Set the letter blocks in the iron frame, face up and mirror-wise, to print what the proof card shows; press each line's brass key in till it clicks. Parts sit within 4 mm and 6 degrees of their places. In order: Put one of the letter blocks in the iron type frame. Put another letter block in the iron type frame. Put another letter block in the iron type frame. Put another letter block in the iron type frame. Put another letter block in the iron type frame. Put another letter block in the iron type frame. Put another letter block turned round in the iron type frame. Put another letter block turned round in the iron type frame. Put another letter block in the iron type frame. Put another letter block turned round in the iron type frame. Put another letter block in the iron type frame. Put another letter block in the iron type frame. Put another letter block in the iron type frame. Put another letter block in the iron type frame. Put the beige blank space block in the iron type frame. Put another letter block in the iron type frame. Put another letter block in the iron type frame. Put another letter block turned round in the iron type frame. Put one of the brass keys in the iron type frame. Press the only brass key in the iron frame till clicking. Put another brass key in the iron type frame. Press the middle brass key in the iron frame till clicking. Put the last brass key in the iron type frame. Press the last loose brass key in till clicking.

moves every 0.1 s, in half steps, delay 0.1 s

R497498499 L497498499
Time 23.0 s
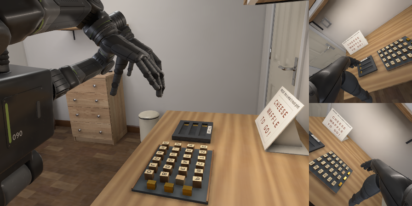C516 R487533375500600500599500485096t515488623i521606624m504606625r487607622l472604602e445496302 L489534459500600500401500516096t515512623i521394624m504394625r487393622l472396602e434527523

B500503500
B501509500
B503519500
B505529500
L501500506 B506539501
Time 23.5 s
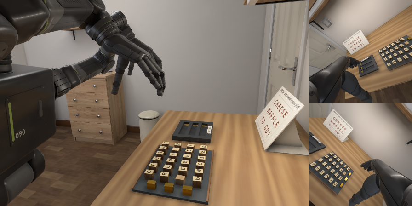C516 R489533381500600500599500485096t515488623i521606624m504606625r487607622l472604602e447496309 L490533465501600501401500516096t515512623i521394624m504394625r487393622l472396602e436527529

B507547501
B508554501
R498498501 B509559500
B509562500
B509564501
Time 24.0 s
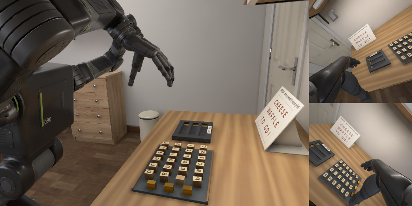C516 R498533409500600500599500485096t515488623i521606624m504606625r487607622l472604602e456496336 L499534493500600500401500515096t515512623i521394624m504394625r487393622l472396602e444527556

B509564501
B509563501
B509560500
B508556500
B507549500
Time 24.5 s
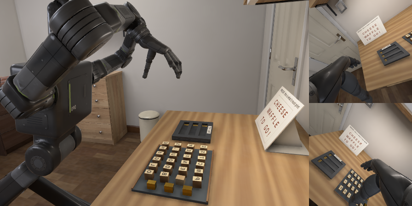C516 R507533440500600500599500485096t515488623i521606624m504606625r487607622l472604602e465496366 L508534524500600500401500515096t515512623i521394624m504394625r487393622l472396602e453527586

B506543501
B505533501
B504524500
B503514500
hold
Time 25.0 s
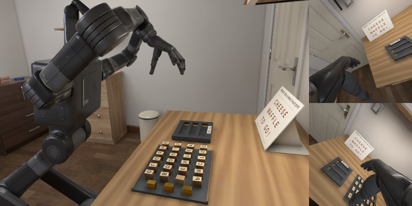C516 R511533455500600500599500485096t515488623i521606624m504606625r487607622l472604602e469496380 L512534539500600500401500515096t515512623i521394624m504394625r487393622l472396602e457527600

hold
hold
hold
hold
hold
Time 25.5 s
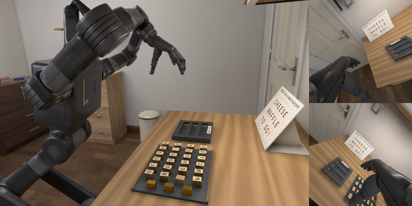C516 R512533455500600500599500486096t515488623i521606624m504606625r487607622l472604602e470496382 L512534539500600500401500515096t515512623i521394624m504394625r487393622l472396602e457527602

hold
hold
hold
Ri499500500m500496500
Ri497500500m500476497r500484501l500495502
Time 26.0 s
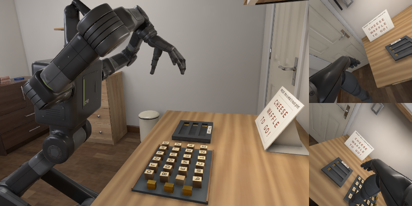C516 R512533455500600500599500485096t515488623i521606624m504606625r487607622l472604602e470496382 L512534539500600500401500515096t515512623i521394624m504394625r487393622l472396602e457527602

Ri496500500m501449480r500456492l502471507
Ri495500500m502445456r502438465l506442491
Rm502465456r503451448l507441464
Rm501487472r503477457l505466455
Rr501496479l501493468
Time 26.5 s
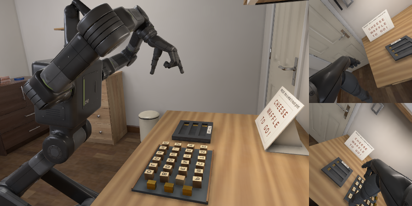C516 R512533455500600500599500485072t515488623i515605624m506545582r490540581l479540584e470496382 L512534539500600500401500515096t515512623i521394624m504394625r487393622l472396602e457527602

Rm500499495l500501486
Rr500501496l500500494
hold
Rt500503501i500492502
R499502489t500508502i500486502
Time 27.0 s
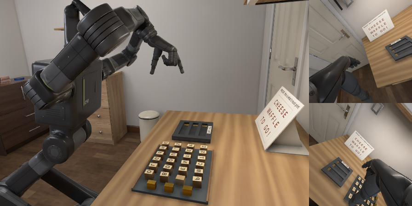C516 R512533455500600500599500486071t515488623i515604624m506544574r490540567l478539560e470496382 L512534539500600500401500515096t515512623i521394624m504394625r487393622l472396602e457527602

R503508479t500511501i500484501
R508516465500502500500t500511501i500488500
R511520453502504499500t500510500i500490500
R516528440500506500500t500510500i500488500
R518534430500508500500t500510500i500488500
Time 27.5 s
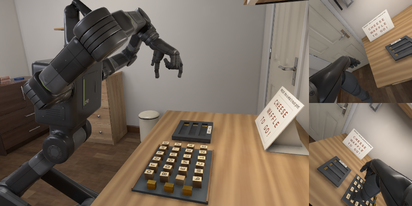C516 R514537447500600500599500483044t515504625i515582626m506544574r490540567l478539560e468500375 L512534539500600500401500515096t515512623i521394624m504394625r487393622l472396602e457527602

R521538426499508498500t500510500i500489500
R522540424499508498500t500509500i500495500
R522540424500506500500t500509500i500495500
R522542424500506500500t500509500
R521542426500506500500t500502499i500494499r500500499
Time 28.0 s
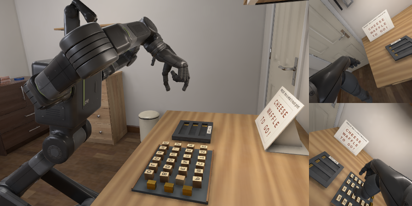C516 R520546430500600500598500478024t515518625i515571626m506544574r490540567l478539560e463509363 L512534539500600500401500515096t515512623i521394624m504394625r487393622l472396602e457527602

R520546424500508500500t501514497i502483496m500500498r500500497l501501498 L497498499
R519546427500508500500t500504500i499500500m500499500r500500499l501500500
R519548427499508498500t500509499i500494499m500500499l500500499
R520550429499506498500t499497501i498509502m500500501r500500501l500500501e471530465
R518552430500506500500l500500501
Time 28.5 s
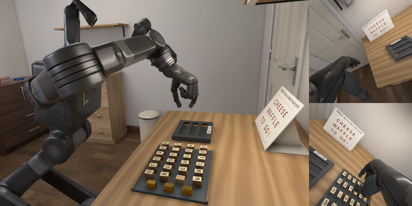C516 R525558413500600500596500472011t515528624i516563624m506543573r490540565l479539559e457518354 L512534539500600500401500515096t515512623i521394624m504394625r487393622l472396602e457527602

R517554432500506500500
R516558435500508500500
R516560440499508498500i500501500
R516564444501508497500
R514568449502506499500
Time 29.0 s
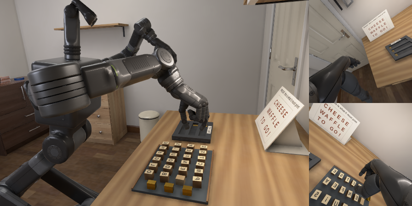C516 R529572399500600500594500467018t515524624i515569626m506544574r490540566l479539560e452525348 L512534539500600500401500515096t515512623i521394624m504394625r487393622l472396602e457527602

R512572455500506500500
R509568467500506500500
R505562478499508498500
R501546488
R498532496499504498500
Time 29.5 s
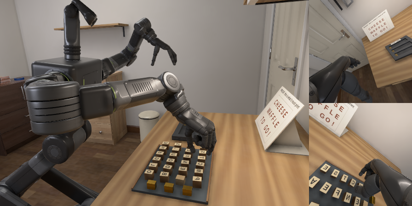C516 R531587391500600500593500462018t515524624i515570626m506544574r490540566l479539560e450532346 L512534539500600500401500515096t515512623i521394624m504394625r487393622l472396602e457527602

R497516499500502500500
hold
hold
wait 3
R497494499
hold
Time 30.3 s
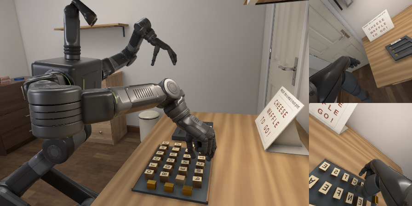C516 R531589391500600500592500461018t515524624i515570626m506544574r490540566l479539560e450533346 L512534539500600500401500515096t515512623i521394624m504394625r487393622l472396602e457527602

hold
hold
R496516502
R495534503e506508504
R495540503
R496526502
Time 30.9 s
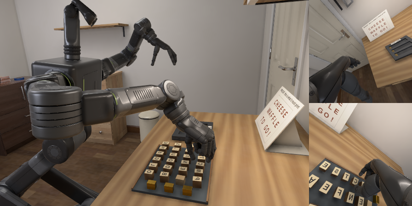C516 R531593392500600500592500461018t515524624i515570626m506544574r490540566l479539560e451534346 L512534539500600500401500515096t515512623i521394624m504394625r487393622l472396602e457527602

R498512501
hold
hold
Rt500503500i500497500
Rt500505500i500494500
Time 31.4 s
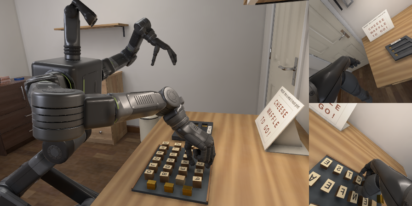C516 R531596392500600500592500461017t515524624i515569626m506544574r490540566l479539560e451535346 L512534539500600500401500515096t515512623i521394624m504394625r487393622l472396602e457527602

hold
Rt500502500i500498500
Rt501507499i501492498m500500499l500500499
R497498499t501515496i502485495m500500497r500500497l500500497
R497496499t502519494i503481493l501500497
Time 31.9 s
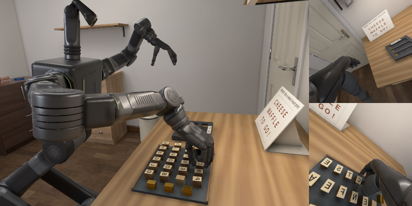C516 R531596392500600500592500461010t515529624i515563625m506544573r490540565l479539559e451535346 L512534539500600500401500515096t515512623i521394624m504394625r487393622l472396602e457527602

R497484499t501516495i502484495m500500497r500500497
R498468501m500500497r500500497l501501498
R501450513t501514496i502486496m500500497l500500498
R505442529500498500500t501513496i502487496m500500497r500500497l500500498
R514454562500496500500t501511497i502488496m500500497r500500497l500500498
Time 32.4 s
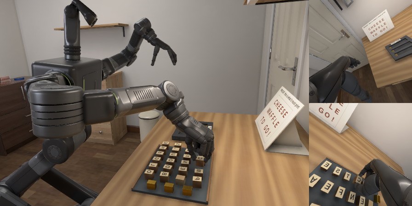C516 R531589394500600500592500462009t515530624i515563625m506544568r491540561l479539555e452532347 L512534539500600500401500515096t515512623i521394624m504394625r487393622l472396602e457527602

R521474592500494500500t501510497i502490497m500500497l500501498
R526490612t501509498m500500497r499501497l500501498
R528496617500496500500i501491498m500500497l500501498e584490576
R529498619500496500500e579488580
R527498620500494500500m500501498r500501499l500501499
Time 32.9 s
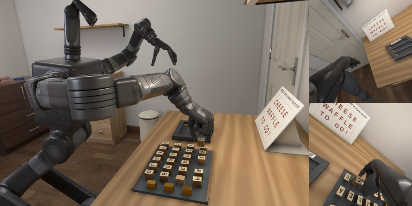C516 R538585418500600500594500465010t515529624i515563625m506544564r490541557l478541552e469530361 L513534539500600500401500515096t515512623i521394624m504394625r487393622l472396602e457527602

R527498620t500508498r500502499l500501499
R525498616499496498500t500507498i501493498
R524502604499496498500t500505499i501494498m500500501r500501500
R521504587502494499500i501495499m500500502r500500502l501499501
R513510560502496499500t501505499m500499503l501499502
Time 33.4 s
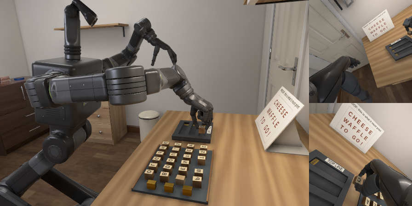C516 R544586443500600499595500469011t515528624i515563625m506545563r490542557l478542551e482529381 L512534539500600500401500515096t515512623i521394624m504394625r487393622l472396602e457527602

R507512539t501507498i501493498
R501510517m500500501
hold
Rt501509498i501492498
Rt501512497i502489497m500500499r500500499l500501499
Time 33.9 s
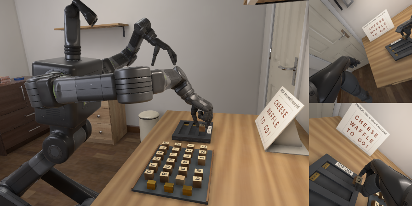C516 R545588449500600500595500469010t515529624i515563625m507544565r490542558l479541553e485531386 L512534539500600500401500515096t515512623i521394624m504394625r487393622l472396602e457527602

Rt501513497i502487497
Ri502487496m500501498r500501498
Rt501512497l500500499
R498498496t501509498i501490497
Rt501508498i501493498
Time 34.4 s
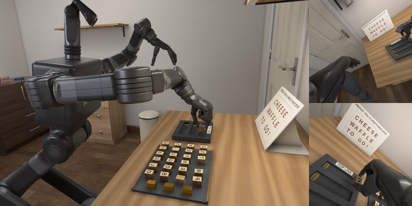C516 R545588449500600500595500469010t515529624i516563625m507545563r490543556l478542551e485531386 L512534539500600500401500515096t515512623i521394624m504394625r487393622l472396602e457527602

Rt501507499i501494499m500499501
Rt501506499r500499501l501500501
Ri500494499m500499502r500499502l501499502
Rt500504499i500495499m500500503
R497504499t500503499i500496499m500500504r500499503l500499503
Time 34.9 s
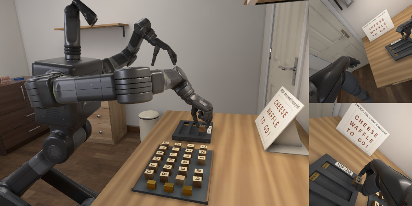C516 R545588449500600500595500469010t515529624i515564626m507544565r490542558l479541553e484531386 L512534539500600500401500515096t515512623i521394624m504394625r487393622l472396602e457527602

R497518499500502500500i500497499m500500504r500499503
R497528499t500502499m500500503r500499503l500499503
R497530499500502500500t500502500m500500503r500499503
R498522496t500503500l501500502
R497514493t500506499i501494499
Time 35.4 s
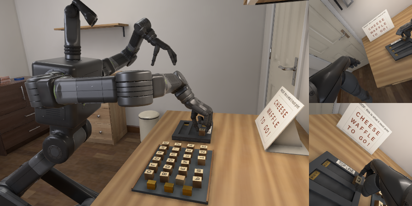C516 R545593449500600500595500468011t515528624i515564626m507544570r490541562l478539556e485533386 L512534539500600500401500515096t515512623i521394624m504394625r487393622l472396602e457527602

R496508491t500503499i500497499m500500499r500500499l501500500
R495502494t500500499i500501500l500500499
Rt500498500
Rt500498500i500502500
Rt500497500i500502500
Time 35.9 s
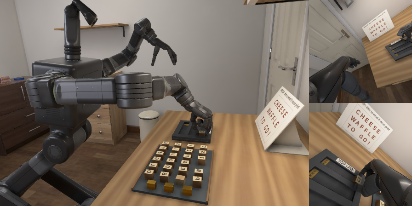C516 R545595448500600500595500468012t515527624i515565626m507544569r490540562l479540556e485534385 L512534539500600500401500515096t515512623i521394624m504394625r487393622l472396602e457527602

Rt500497500i500503500
Rt500498500i500504500m500500502r500500502l500500501
Rl500500502
Rt500501500i500501500m500499503l500499502
Rm499500502r500500502l500500502
Rm499500502r500500502
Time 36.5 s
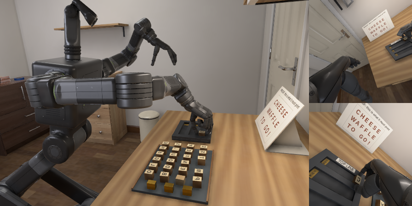C516 R545595448500600500595500468016t515525624i515569626m506543572r490540564l478539558e485534385 L512534539500600500401500515096t515512623i521394624m504394625r487393622l472396602e457527602

Rm500500502l500500502
hold
R497496499m500500501
R497484499
R495468498t500499500i500501500
R481456487
R461458474500502500500
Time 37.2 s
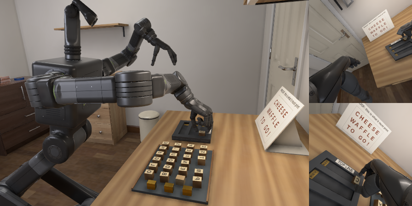C516 R544591447500600500595500468017t515525624i515570626m506543574r490540565l478539560e484532384 L512534539500600500401500515096t515512623i521394624m504394625r487393622l472396602e457527602

R435470455t500499500
R413484441
R401494434
R396498429500502500500
R395500430
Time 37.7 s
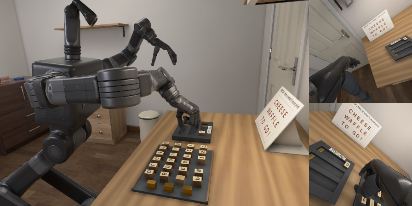C516 R525587435501600500594499467018t515524624i515570626m506543574r490540565l478539560e474529368 L512534539500600500401500515096t515512623i521394624m504394625r487393622l472396602e457527602

R397502431
R407504438499502503500
R420510447
R445516462
R465520477
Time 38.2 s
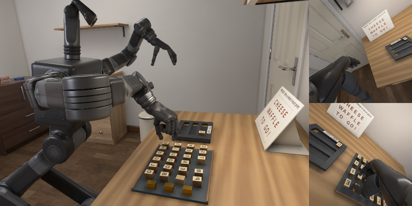C516 R505589422501600500594499466018t515524624i515570626m506543574r490540565l478539560e461530354 L512534539500600500401500515096t515512623i521394624m504394625r487393622l472396602e457527602

R484514490
hold
hold
hold
R497512499500502500500
R497524499500504500500
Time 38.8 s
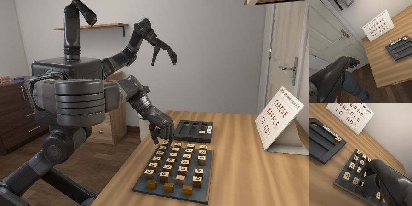C516 R503591421500600500594500466018t515524624i515570626m506543574r490540565l478539560e460532353 L512534539500600500401500515096t515512623i521394624m504394625r487393622l472396602e457527602

R497530499
R500522500
R499512498
R497504499
hold
